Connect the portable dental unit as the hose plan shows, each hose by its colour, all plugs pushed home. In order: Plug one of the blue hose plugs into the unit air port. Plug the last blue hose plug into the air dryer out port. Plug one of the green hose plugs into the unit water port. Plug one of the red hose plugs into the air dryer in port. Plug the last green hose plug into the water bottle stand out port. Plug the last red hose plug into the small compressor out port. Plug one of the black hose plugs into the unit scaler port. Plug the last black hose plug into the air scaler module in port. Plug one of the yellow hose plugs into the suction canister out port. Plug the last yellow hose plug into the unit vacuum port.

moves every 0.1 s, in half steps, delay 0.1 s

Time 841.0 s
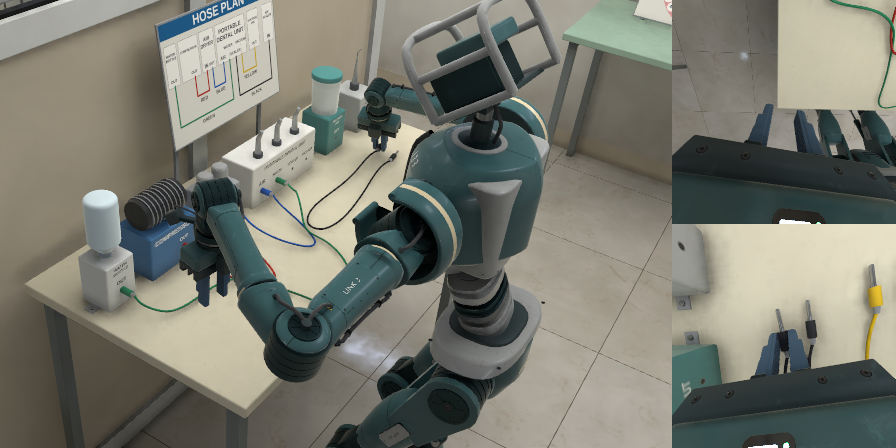C535 R562785757513594533593500464013e619730700 L474740531497600504569500573031e513703465

R472462461500468500500
R467468455499464498500
R466474453499462498500
R465480451500462500500
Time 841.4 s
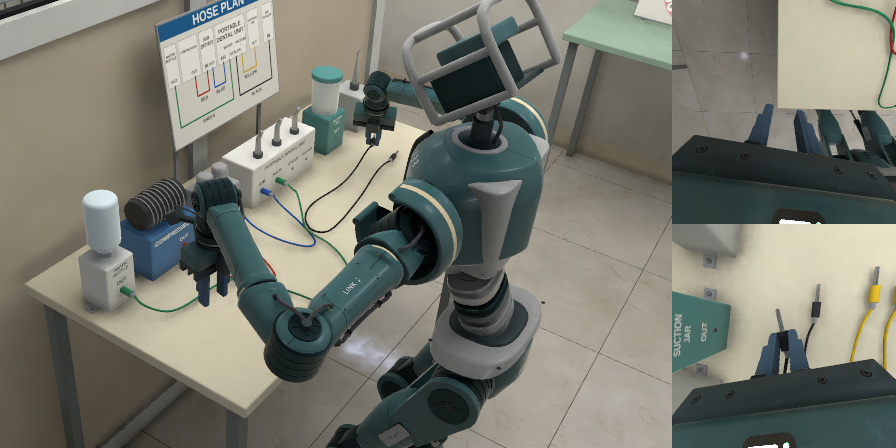C535 R555778748504594534599500489013e623727701 L474740531497600504569500573031e513703465

R464488450500462500500
R462494448498464501500
R461498447498464501500
R461500447500462500500
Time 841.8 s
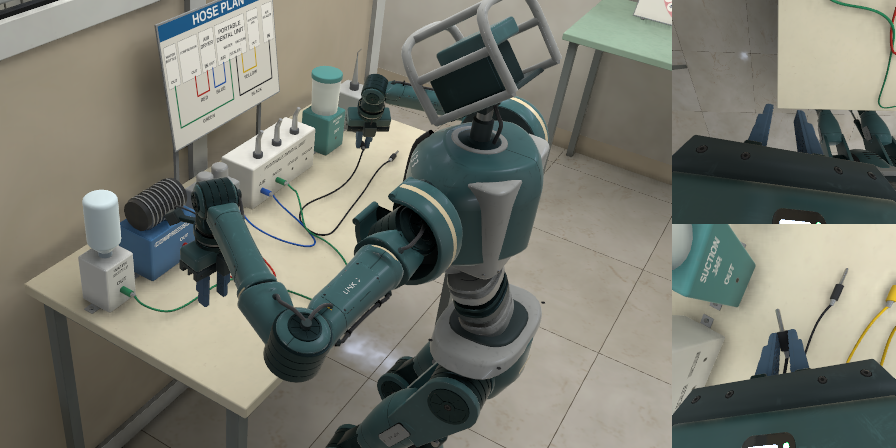C535 R547775736494594534599500517013e624727701 L474740531497600504569500573031e513703465

R463500445500462500500
R463500445500462500500
R463502445500464500500e491500501
R461504447498464501500
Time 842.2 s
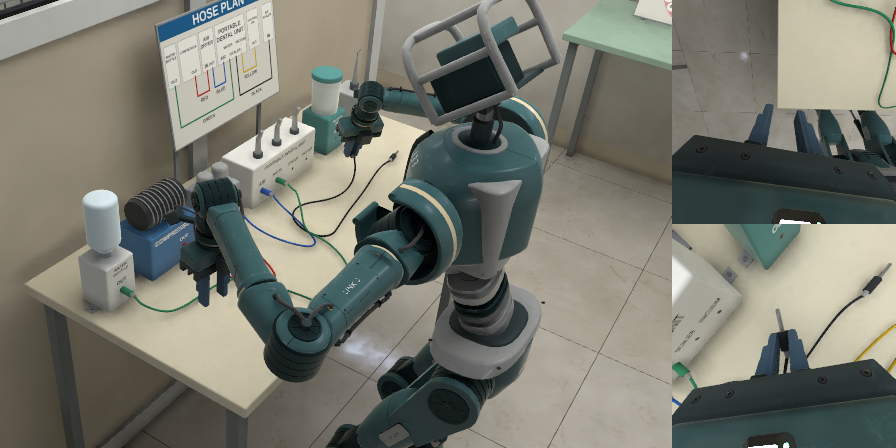C535 R539775724485594531589500545013e623728701 L474740531497600504569500573031e513703465

R461504447498462501500
R463508445500462500500
R459512451500464500500
R451516456500466500500
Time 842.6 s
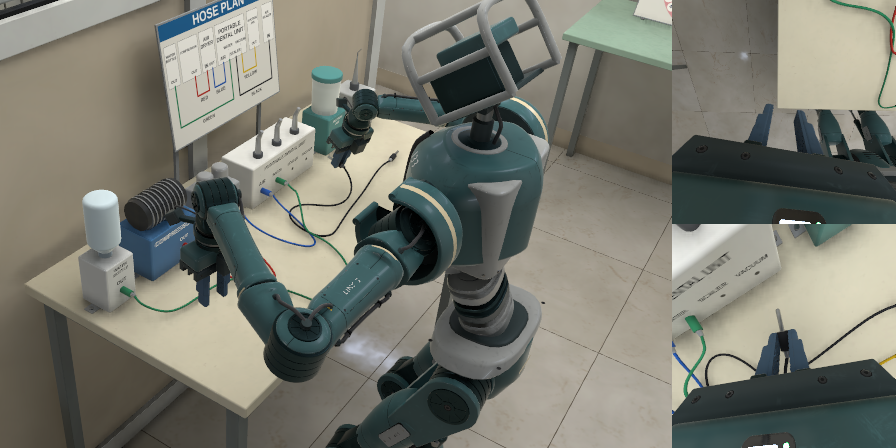C535 R531777712476594525573500568013e620729700 L474740531497600504569500573031e513703465

R444520467498470501500
R440524479498474501500
R450522489500480500500
R462516495501488502500
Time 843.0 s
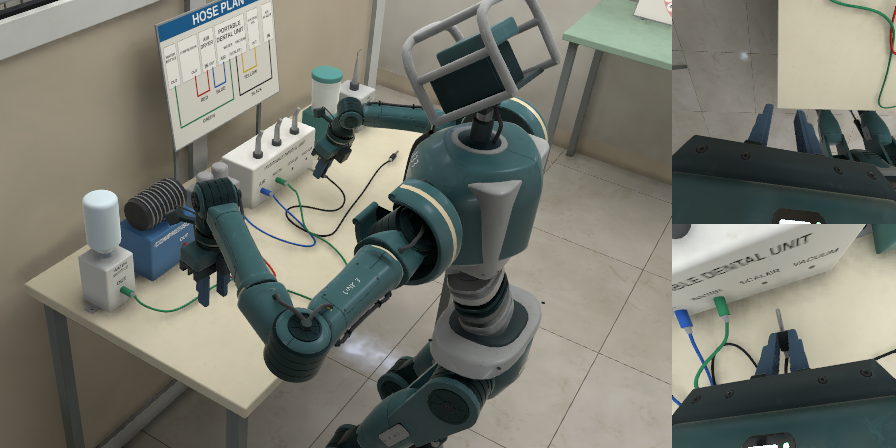C535 R518782705471594518555501584013e609734698 L474740531497600504569500573031e513703465

R477510499
R491504501500498500500
R498500501
hold
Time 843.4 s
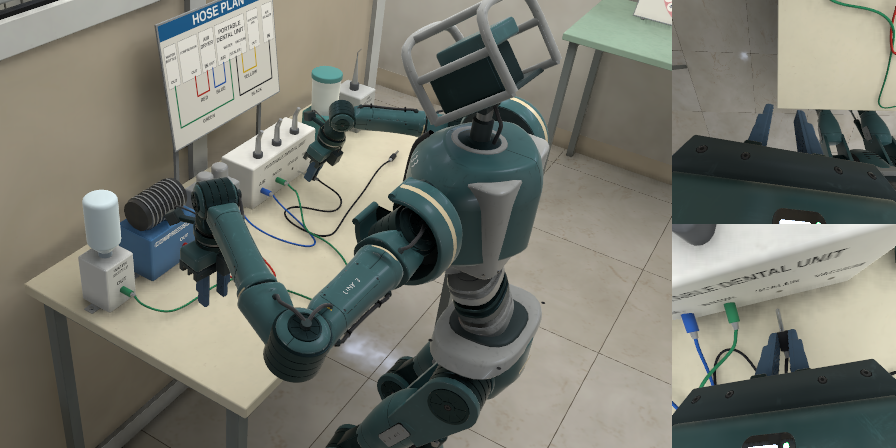C535 R515783705470594518552500585013e606735698 L474740531497600504569500573031e513703465

hold
hold
hold
R501500502
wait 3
R496502508
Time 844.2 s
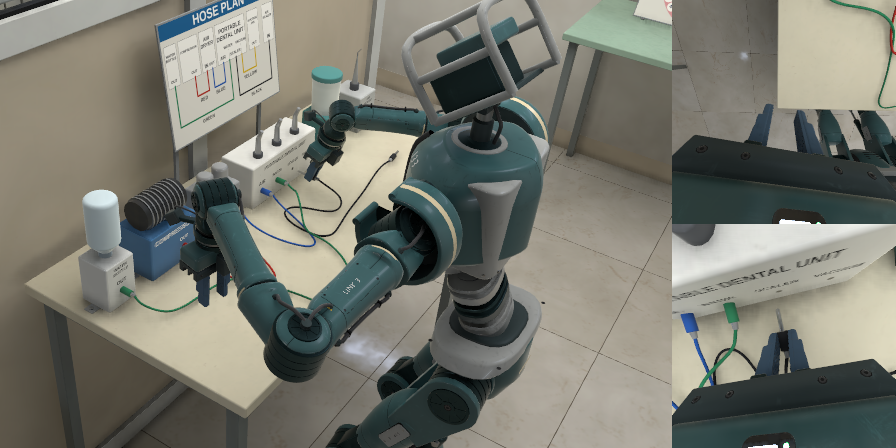C535 R515783706470594518553501585013e606735698 L474740531497600504569500573031e513703465

R492504513
R491504514503500500500
R492502513
R491502511501500502500
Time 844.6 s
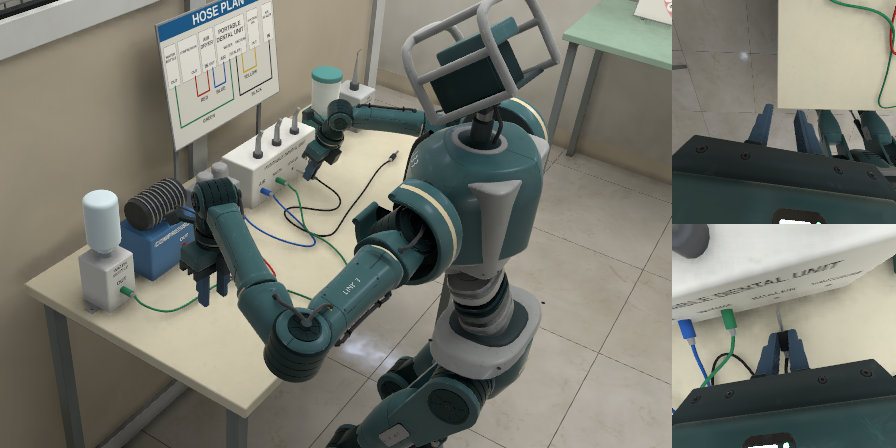C535 R513784708470594518553500585013e605735697 L474740531497600504569500573031e513703465

R487500509
R486500508
R484500509
R484500512
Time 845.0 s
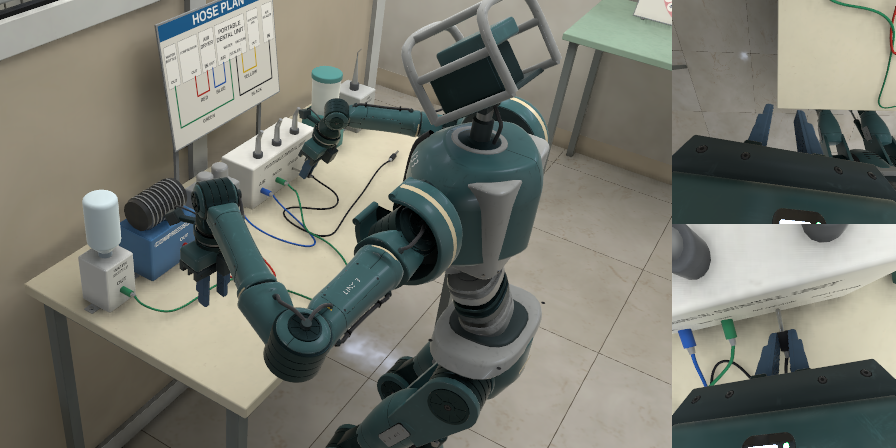C535 R511784710470593519553500585013e603735697 L474740531497600504569500573031e513703465

R481500514
R477502516
R472502520
R471502521
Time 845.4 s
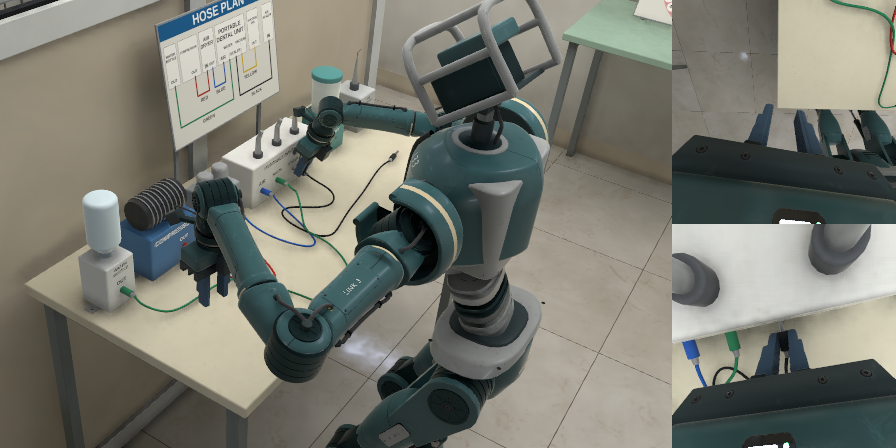C535 R507784712470594518552500585013e597735696 L474740531497600504569500573031e513703465

R466502525
R477502516
R481502514
R491502509
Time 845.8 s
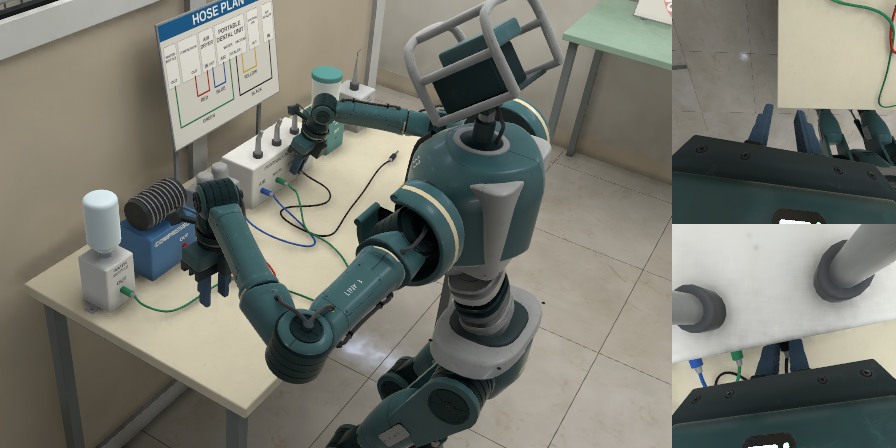C535 R505784714472594517552500585013e594735695 L475740530496600504569500573031e513703465

R501502502
R503502500
hold
hold
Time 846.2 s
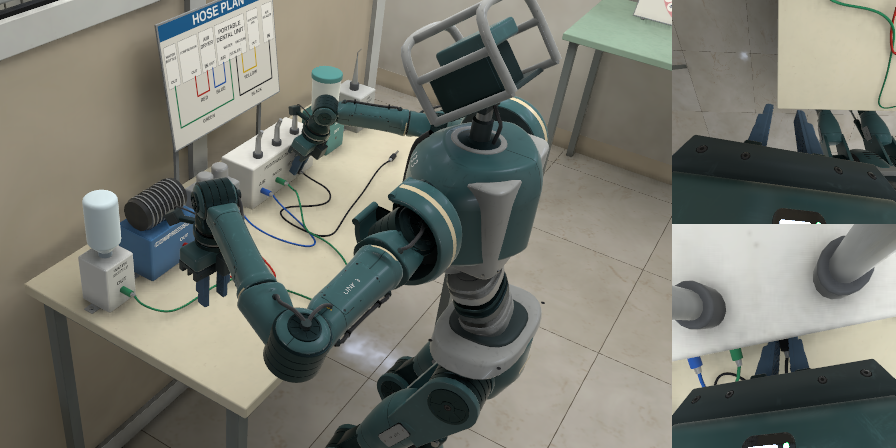C535 R505784714470593519553500585013e596735696 L474740531497600504569500573031e513703465

hold
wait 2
R503502500500500500517
hold
hold
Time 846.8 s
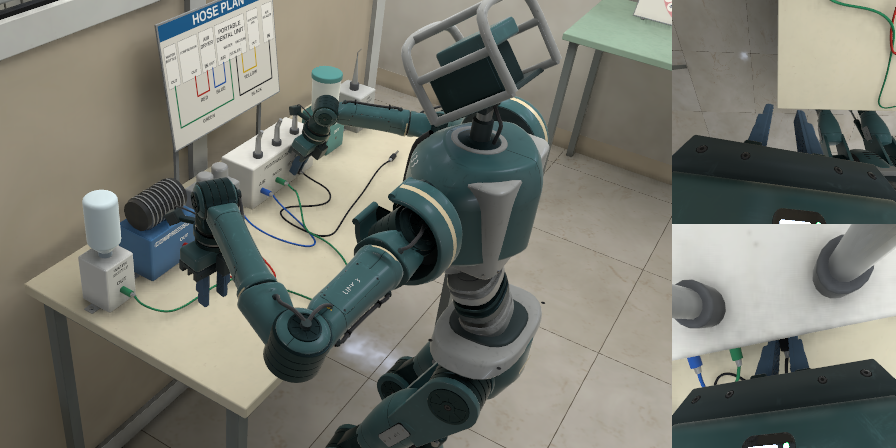C535 R505784714469593519552500585014e597735695 L474740531497600504569500573031e513703465

hold
hold
hold
R502494499
R506482495
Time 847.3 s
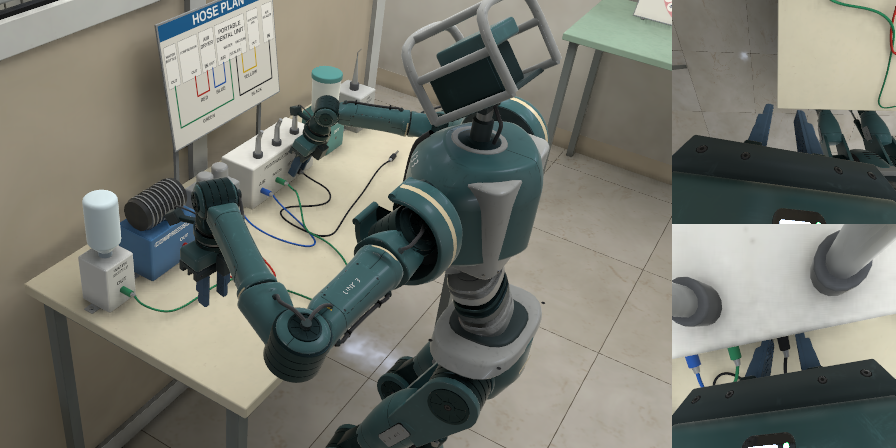C535 R505784714470593519553500585030e597735696 L474740531497600504569500573031e513703465

R515470494500502500500
R525462497500506500500
R538462505500514500500e531480515
R548470515500522500500
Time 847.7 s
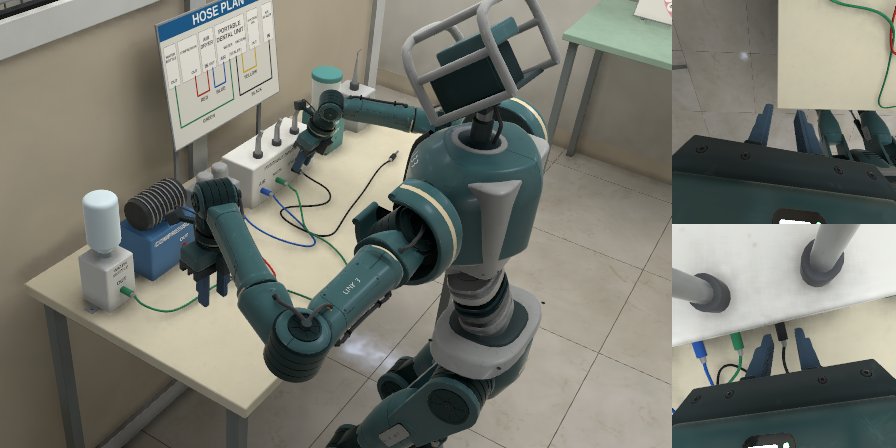C535 R509778713470593520554500584030e600734697 L474740531497600504569500573031e513703465

R553482526499530498500
R555494534499536498500
R555502539500536500500
R559502541500538500500
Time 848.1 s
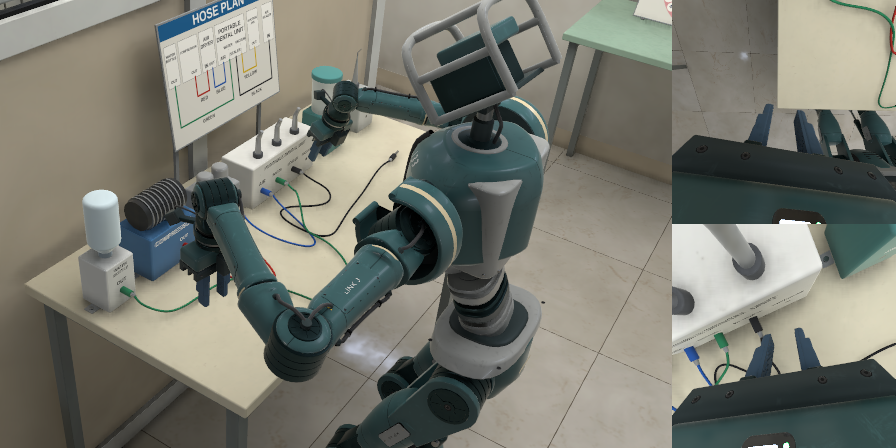C535 R521774719476593526574500568030e610731700 L474740531497600504569500573031e513703465

R559502541500538500500
R558502539499538498500
R558502539499538498500
R558502539500538500500
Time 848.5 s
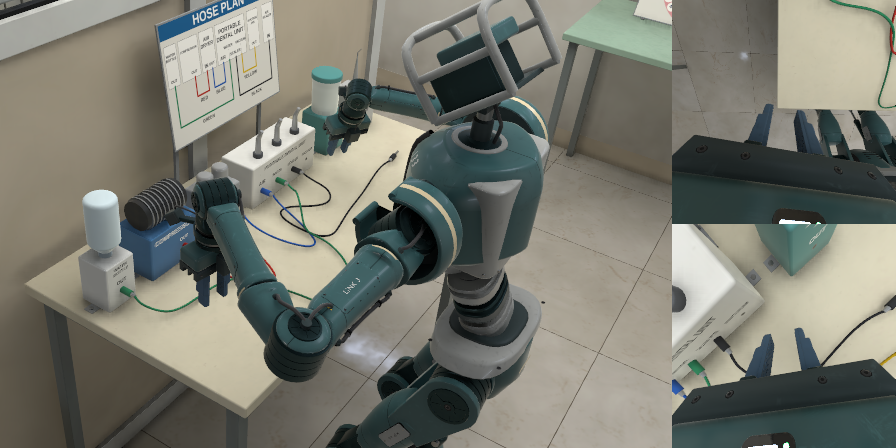C535 R534774728485594532590500544030e618729701 L474740531497600504569500573031e513703465

R558502539500538500500
R557502538500538500500
R558502539500538500500e525484504
R558502539500536500500
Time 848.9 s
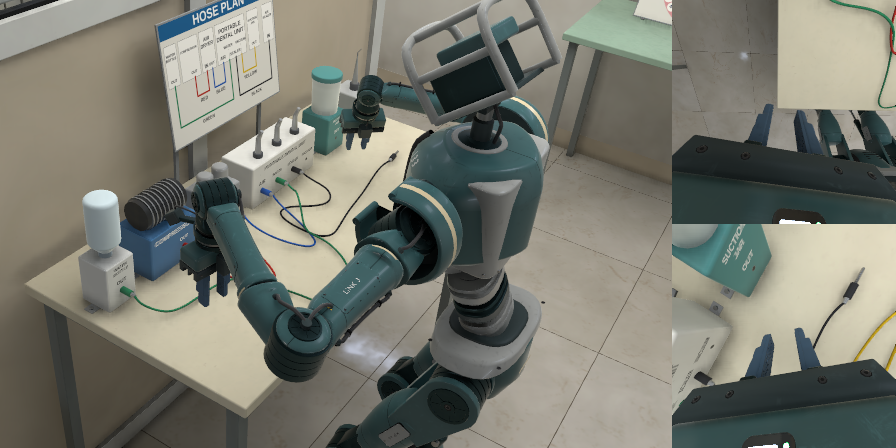C535 R545775736493594534598500519030e623728701 L474740531497600504569500573031e513703465

R557500538500536500500
R559502537499538498500
R559506537499538498500
R556508536500538500500
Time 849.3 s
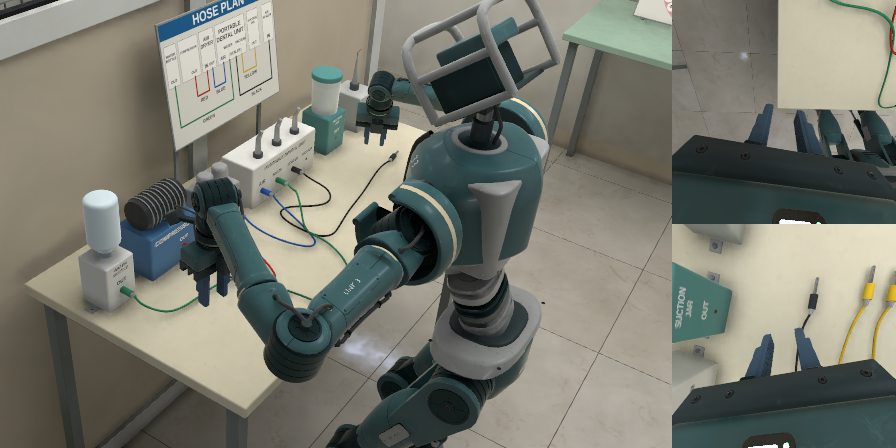C535 R558775744504594534600500490030e628725701 L474740531497600504569500573031e513704465

R550512531500534500500
R540516525500528500500
R527520517500522500500
R517520510500514500500
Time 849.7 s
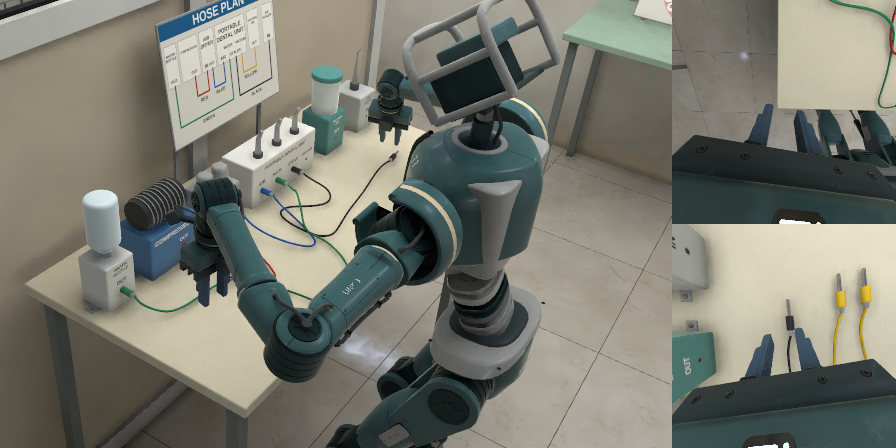C535 R569778752512594532594500465030e630724701 L474740531497600504569500573031e513704465

R508514504500508500500
hold
hold
hold
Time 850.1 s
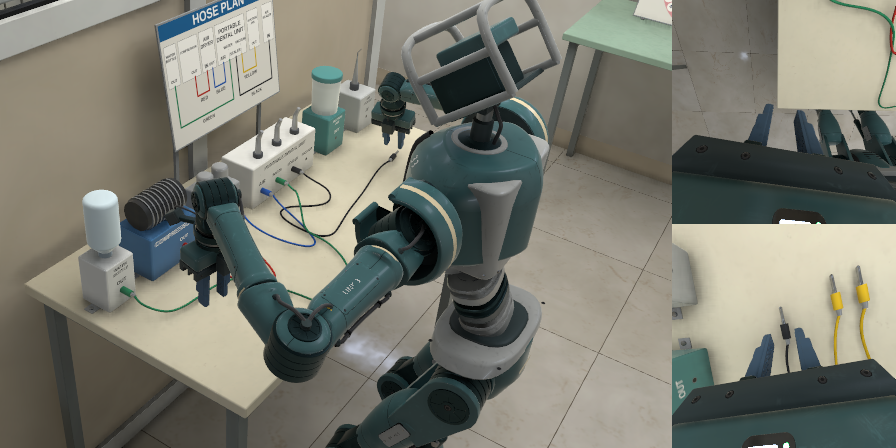C535 R572781753515594531591500458030e630725701 L474740531497600504569500573031e513704465

R501508502
R501520504
R504534505
R504540505500498500500
R504538505
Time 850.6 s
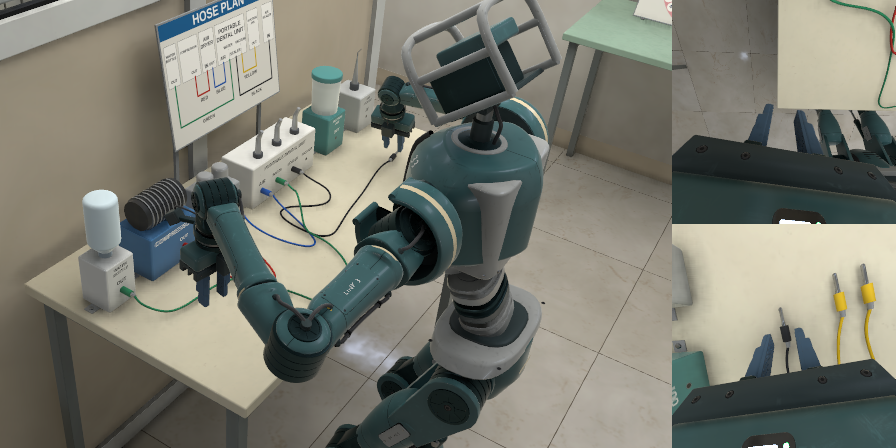C535 R572785754515594531591500458030e629726700 L474740531497600504569500573031e513704465

R501530502
R500520500
R500512500
R500506500
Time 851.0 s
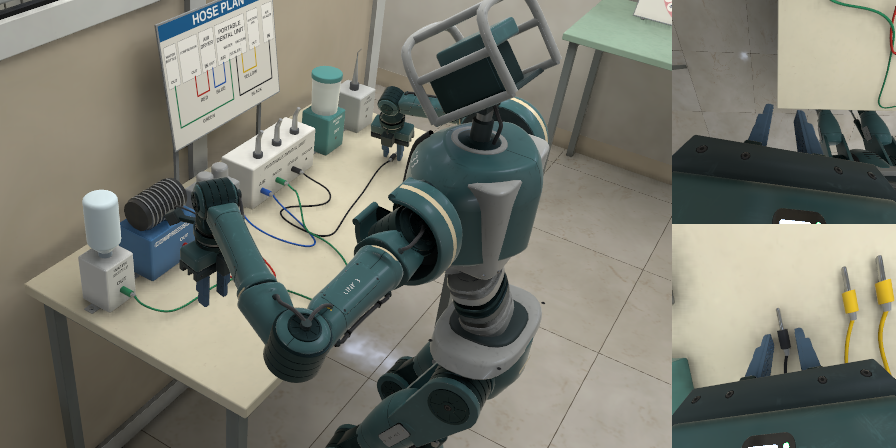C535 R572792754514594531591500459030e629729700 L474740531497600504569500573031e513704465

hold
hold
hold
R500500500503500500469
hold
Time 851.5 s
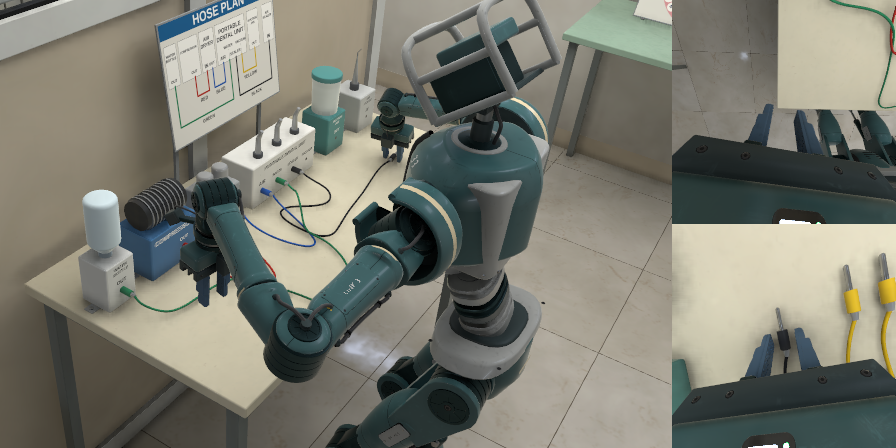C535 R572793754514594531591500459030e628729699 L474740531497600504569500573031e513704465

R500498500500500500500
hold
hold
hold
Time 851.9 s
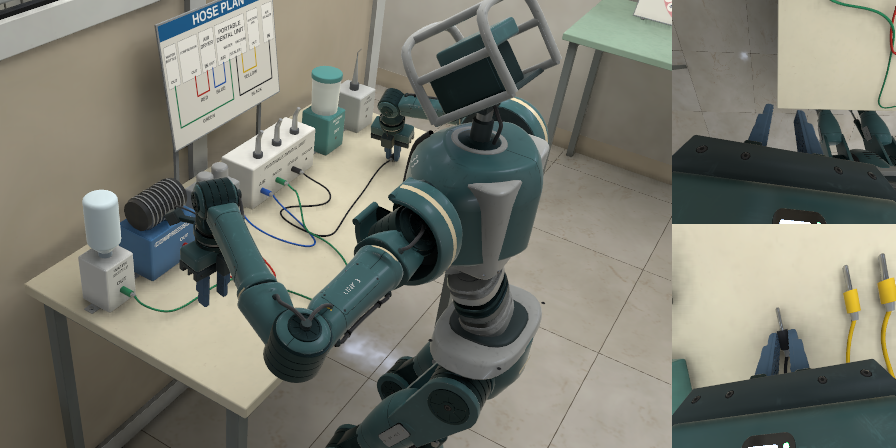C535 R572792754514594532591500459014e629729699 L474740531497600504569500573031e513704465

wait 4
R500494500
R500486500
R503474500500496500500
R507466500500490500500
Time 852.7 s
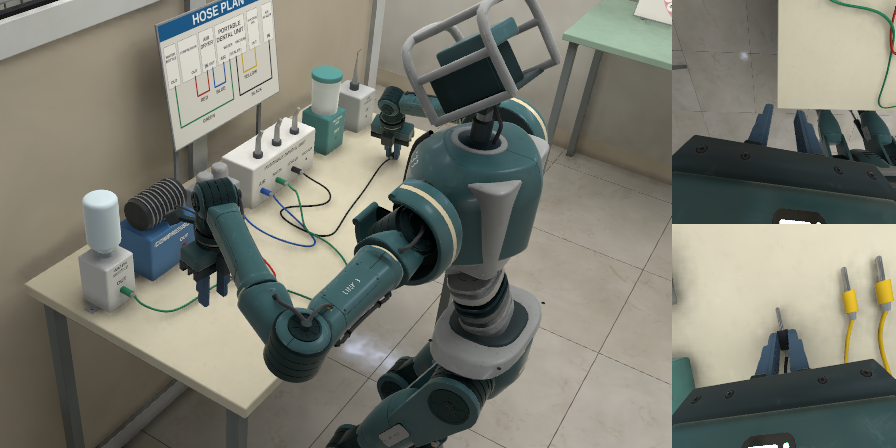C535 R572790754514594532591500459013e629729700 L474740531497600504569500573031e513704465

R512466499500484500500
R517470500500476500500
R520476500500470500500
R523484498499468498500
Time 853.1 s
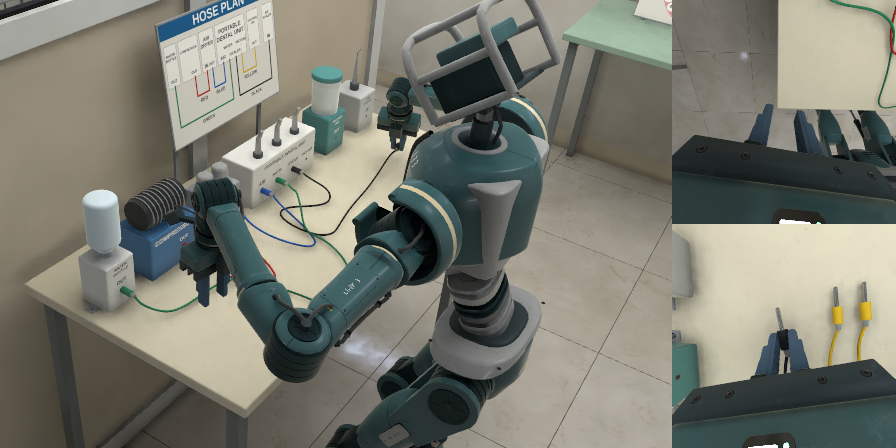C535 R575783754509594534596500473013e635723700 L474740531497600504569500573031e513704465

R523488498499468498500
R523486498500466500500
R523486498500464500500
R523488498500464500500
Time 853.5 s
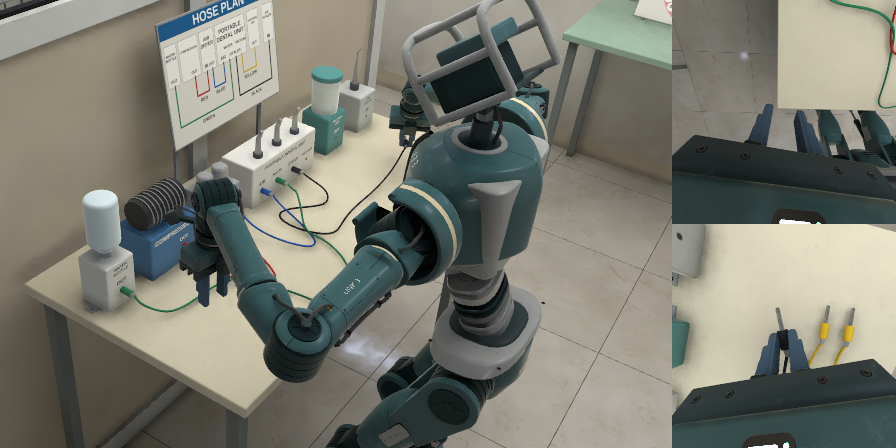C535 R581780754499594535600500502013e646713699 L474740531497600504569500573031e513704465

R523488498500466500500
R523488498500466500500
R523488498500466500500
R525488497499466498500
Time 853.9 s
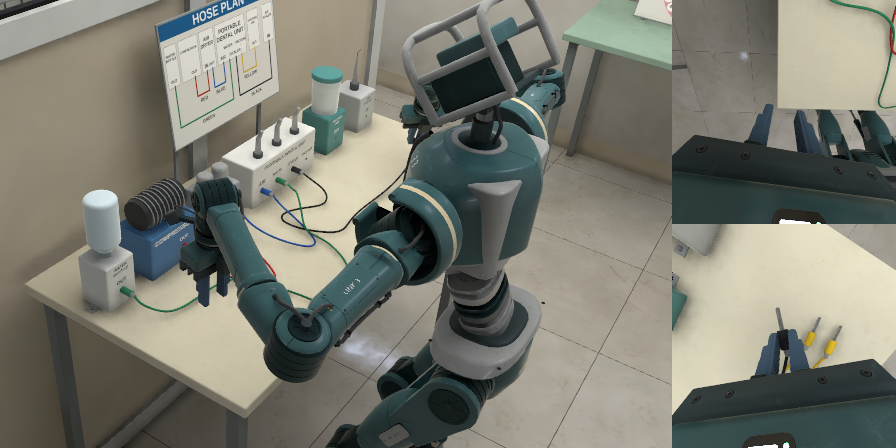C535 R586778753491594534597500525013e651705697 L474740531497600504569500573031e513704465

R524486495499466498500
R524488495500466500500
R525486497500466500500
R525486497500466500500
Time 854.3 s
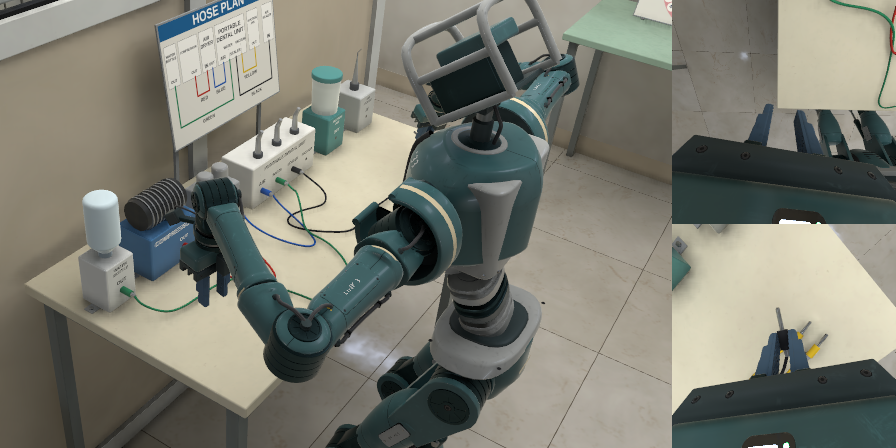C535 R591775752483594531587499550013e655694695 L474740531497600504569500573031e513704465

R522488496500466500500
R520490498500470500500
R516492498499478498500
R510496497499486498500
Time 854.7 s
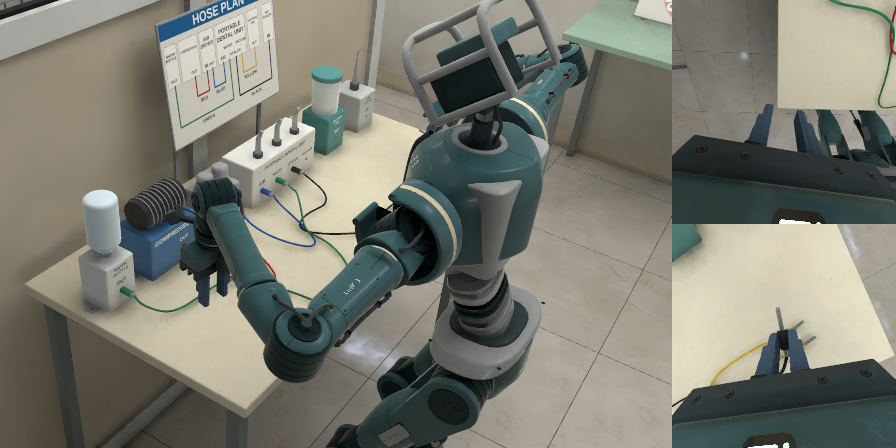C535 R596772752476594526573500569013e657687692 L474740531497600504569500573031e513704465

R506498498500492500500
R503498500500496500500
R500500500
hold
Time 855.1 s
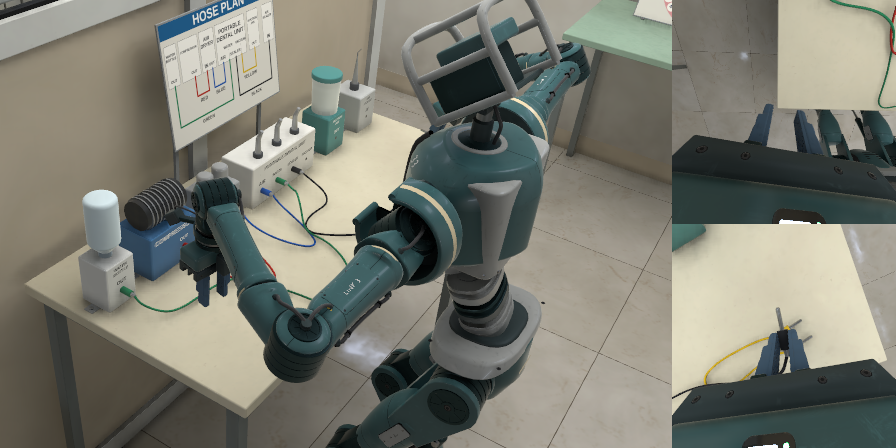C535 R597772751475594524569500573013e658686691 L474740531497600504569500573031e513704465

hold
hold
hold
B502495507
B505488519
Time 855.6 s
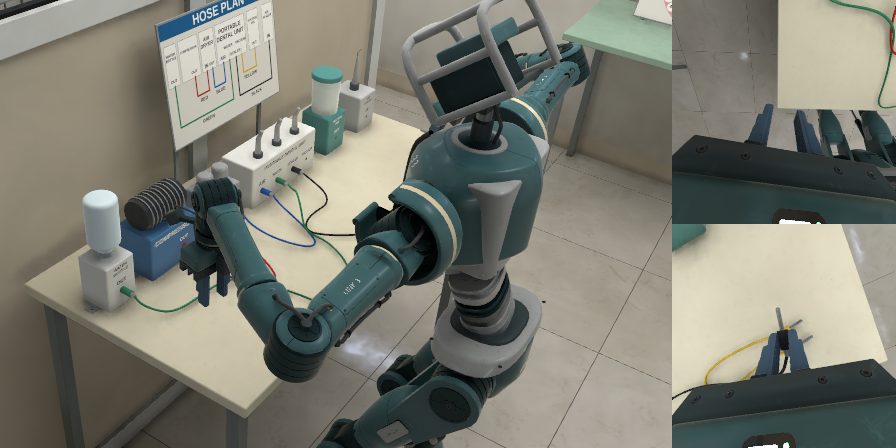C535 R596772752475594524568500573013e657686692 L475740530497600504568499573031e514704466

B508480531
B510474539
B510472542
B510473541
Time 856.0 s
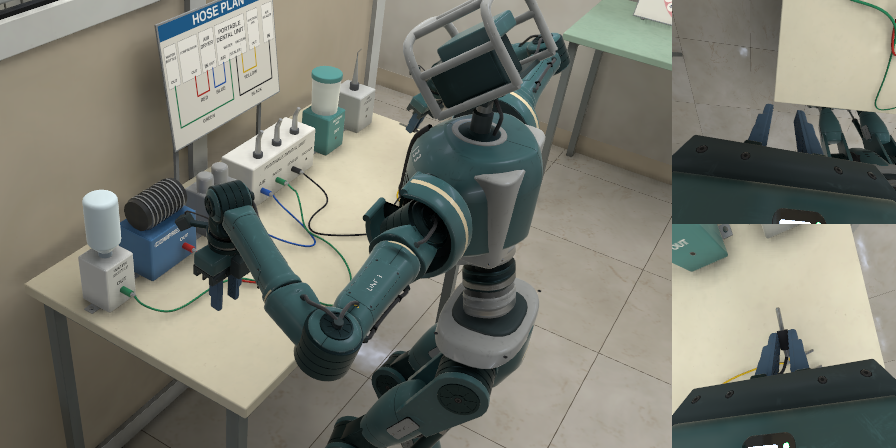C535 R580772761473594521561500579013e649686705 L481740529496600503561500579031e524704467

B509477536
B506484525
B503492512
hold
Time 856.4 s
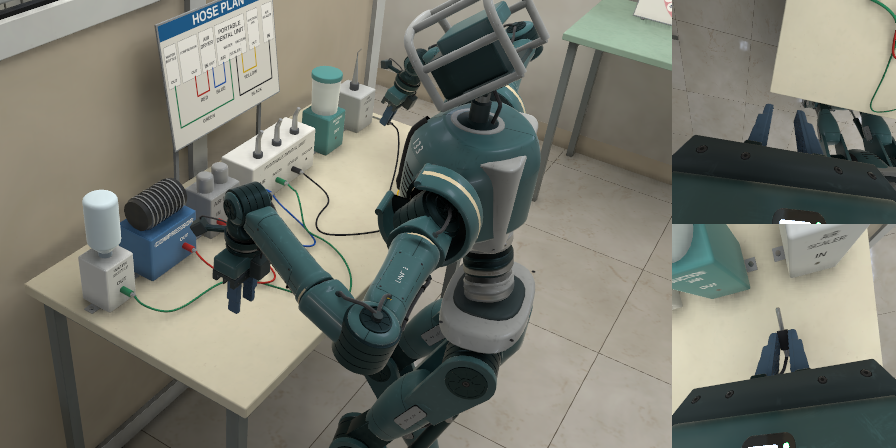C535 R564772768471594518553500585013e637686720 L487740528496600503553500585031e538704471

hold
hold
hold
hold
R502504510
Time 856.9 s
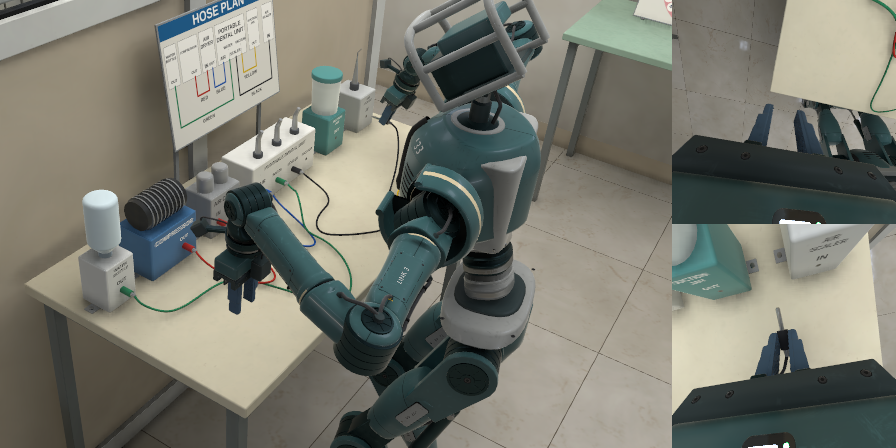C535 R564772768471594519553500585013e636686721 L487740528496600503553500585031e538704471

R506512523
R509522544
R512530560
R510536566
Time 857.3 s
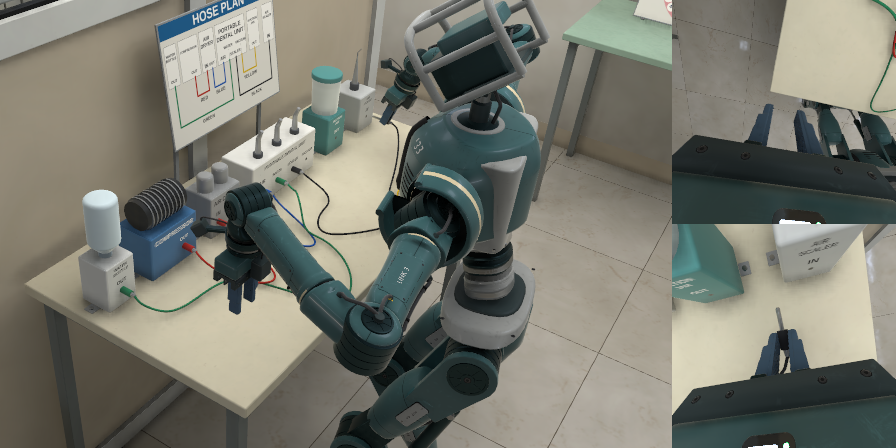C535 R565775773471594518553500585013e635690722 L487740528496600503553500585031e538704471

R506536561
R500528544
R497520528
R499510512
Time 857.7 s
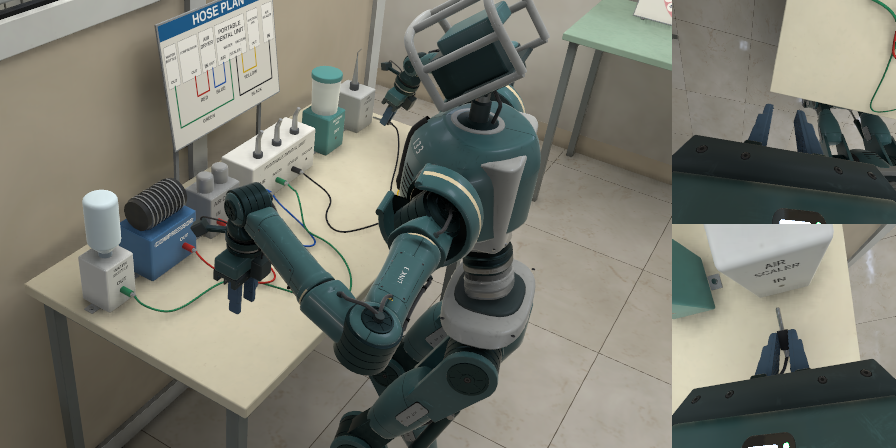C535 R566782786471594518553500585013e630702725 L487740528496600503553500585031e538704471

hold
hold
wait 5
R499500498
hold
